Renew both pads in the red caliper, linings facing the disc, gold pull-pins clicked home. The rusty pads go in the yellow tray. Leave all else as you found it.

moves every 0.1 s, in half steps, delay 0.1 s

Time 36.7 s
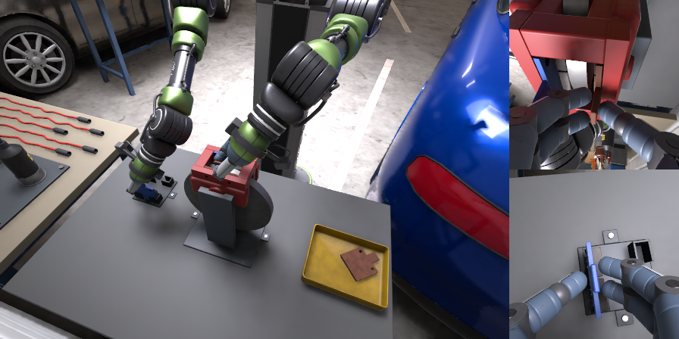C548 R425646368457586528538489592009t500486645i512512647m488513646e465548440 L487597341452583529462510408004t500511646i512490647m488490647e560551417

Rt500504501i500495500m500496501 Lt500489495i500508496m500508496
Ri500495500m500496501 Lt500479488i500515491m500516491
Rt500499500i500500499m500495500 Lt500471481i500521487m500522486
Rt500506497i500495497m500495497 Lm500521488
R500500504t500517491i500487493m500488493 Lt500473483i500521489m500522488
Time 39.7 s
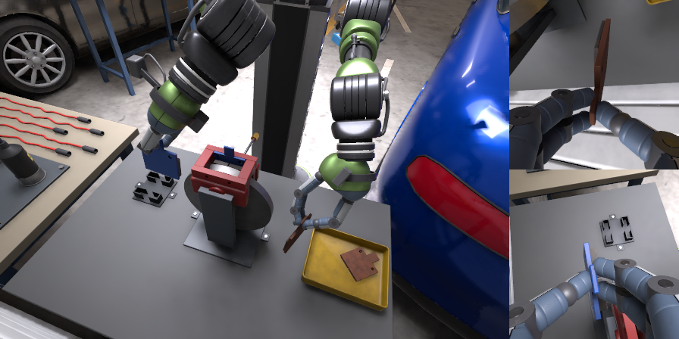C548 R463577337450582527542495591000t500492644i512507646m488507646e481536422 L529610315450581469572519433000t500508644i512492646m488493647e570555427

R623478522510496504500 L578606513502442504500
R605506526508494504500 L565588514500450502500
R581524525506496502500 L550566512500462500500
R549534520 L530538509500476500500t500475485i500523488m500523487
R522532513502498500500
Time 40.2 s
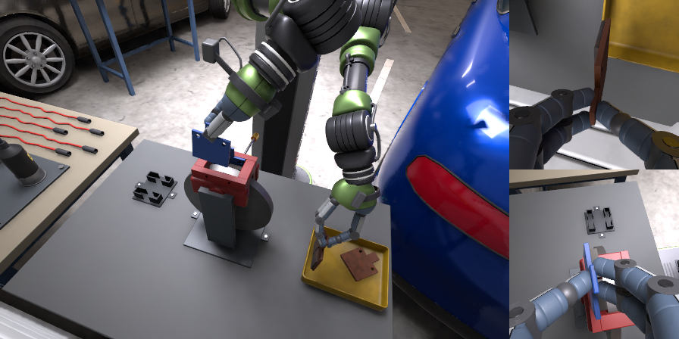C548 R486573340447579530539492592000t500492644i512507646m488507646e492532420 L545632317463581454591522465000t500508644i512493646m488493647e571555429

R506520508
R500510504
hold
hold
hold
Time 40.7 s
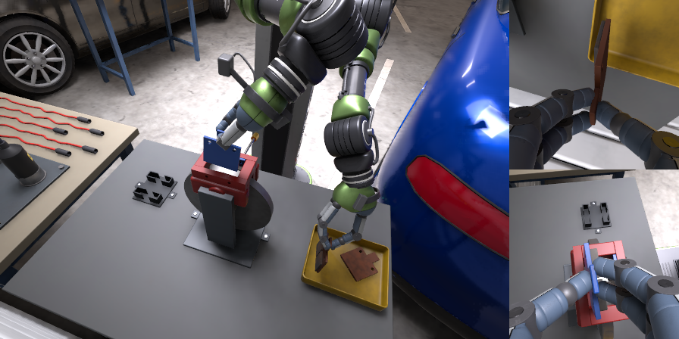C548 R489578341447579530539491592000t500492644i512507646m488507646e494532421 L547634318466581452593522470000t500508644i512493646m488493646e570555428

hold
Rt500524486i500477488m500478488
hold
R496498506
hold
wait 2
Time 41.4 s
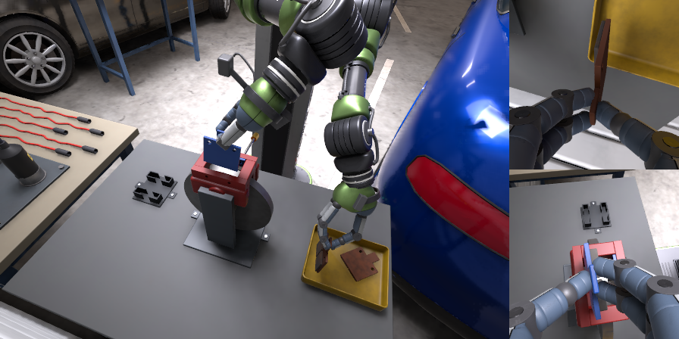C548 R489578341447579530539491592000t500491644i512507646m488507646e494533421 L547634318466581452593522470000t500508644i512493646m488493646e570555428

hold
R498500502502502500500 L498504504
R498504502504504502500 L498514504
R498510502506506502500 L498526504
R500514504 L498534502
R502514502502504500500 L496538504
R504514502 L496538504
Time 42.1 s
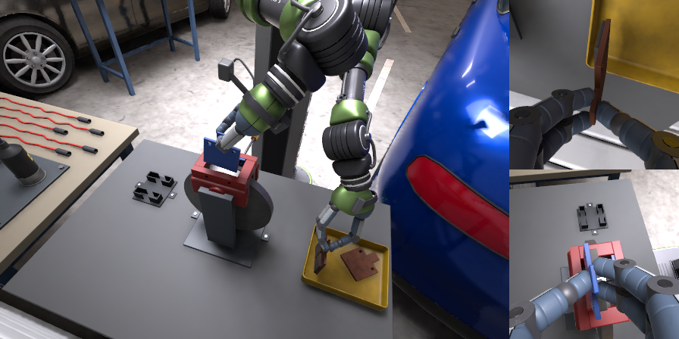C548 R489580341447578534541489590000t500491644i512507646m488507646e494531419 L547638318466581452593522470000t500508644i512493646m488493646e570555427

R500510502498502494500 L498534506
R496510504498500490500 L500528504500500502500
R490510506496500486500 L504520502502500506500
R486510506496500486500 L510514502504500514500
R484510505496500486500 L518510497507500524500
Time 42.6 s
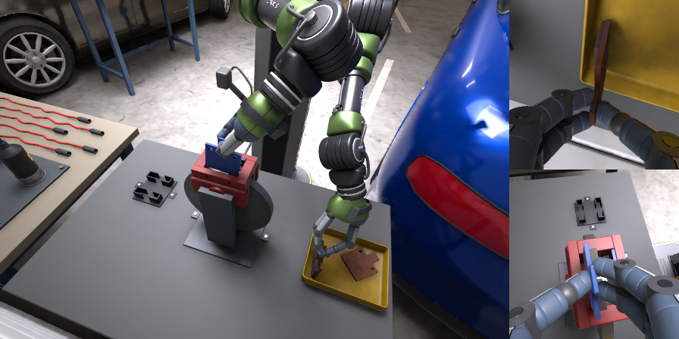C548 R489583341451580534542487590000t500491644i512507646m488507646e493531419 L547645318465581453593523470000t500508644i512493646m488493646e569554423

R486508502496500488500 L526510497507500532500
R488510498 L532508493509500538500
R492510494 L536510493509500542500
R494518494 L534510493509500544500
R496528496 L532512495509500542500
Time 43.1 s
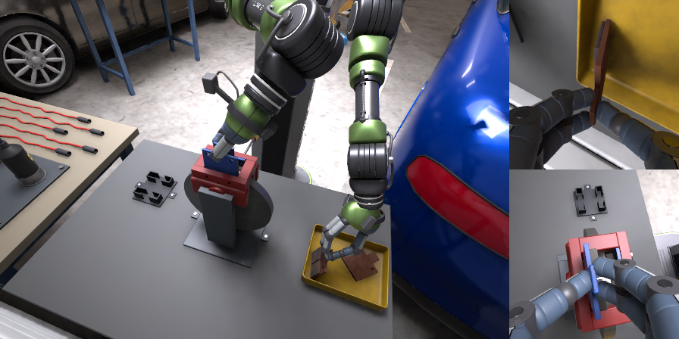C548 R487585341457584532541487590000t500491644i512507646m488507646e490534421 L551648317448574457585544472000t500508644i512493646m488493646e572553419

R498536500 L526510495507500534500
R498542504 L520506497507500526500t500476486i500523487m500524487
R498542506 L512502500505500516500
R498540506
R498530506
